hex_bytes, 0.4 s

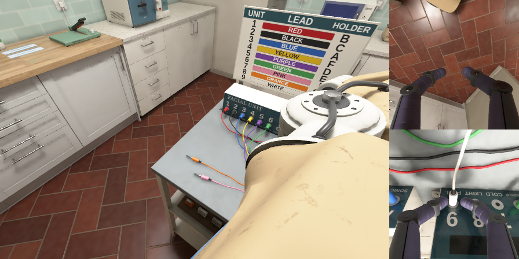R 421 534 507, 26 89 37, -82 0 57, 19, tips 0 -18 145, 0 18 146. L -423 401 -147, -9 100 0, -8 0 -100, 25, tips 0 21 146, 0 -20 147. Base. Head -55 44. Camera 589, 0 70 72, 100 0 0

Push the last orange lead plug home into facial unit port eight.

9159BA5DB6F48045F7CF38007F880D80080D80E7FE804801800800800CD1800800800800800800800800800800800
